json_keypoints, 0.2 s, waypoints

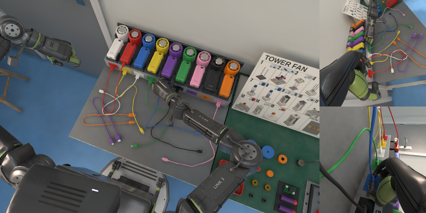R 570 -14 33, 77 5 -64, -2 100 6, 4, tips 18 34 106, 18 61 109, 7 45 63, -10 43 56, -22 42 51. L 429 339 223, 0 0 -100, -27 96 0, 25, tips 16 -19 107, 16 -75 108, 7 -44 74, -10 -40 66, -21 -39 59. Base. Camera 168 -133 951, 30 10 -95, 35 -94 1
{"right": {"points": [478.0, -20.3, 109.1, 570.5, -26.3, 31.9, 570.1, -2.1, 33.4], "thumb": [17.8, 34.2, 105.9], "index": [18.1, 61.4, 108.9], "middle": [6.5, 45.5, 62.8], "ring": [-10.1, 43.3, 55.8], "little": [-21.8, 41.9, 51.1]}, "left": {"points": [428.7, 339.0, 343.2, 423.0, 360.3, 223.1, 435.4, 316.8, 223.3], "thumb": [16.1, -19.0, 106.9], "index": [16.2, -75.0, 108.1], "middle": [6.5, -43.7, 74.1], "ring": [-10.0, -40.4, 66.1], "little": [-21.2, -39.1, 59.4]}, "base": [0.0, 0.0, 0.000]}

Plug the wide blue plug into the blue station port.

{"right": {"points": [477.8, -19.7, 109.0, 570.4, -28.2, 31.8, 570.1, -0.2, 33.5], "thumb": [17.6, 30.7, 106.1], "index": [17.8, 65.1, 108.9], "middle": [6.6, 45.0, 63.2], "ring": [-10.3, 43.5, 56.2], "little": [-21.4, 41.5, 51.2]}, "left": {"points": [430.9, 338.9, 342.3, 424.8, 360.3, 222.2, 437.2, 316.6, 222.4], "thumb": [16.0, -19.5, 106.9], "index": [16.0, -74.2, 108.0], "middle": [6.5, -43.7, 74.2], "ring": [-10.1, -39.6, 64.6], "little": [-20.9, -39.1, 59.3]}}
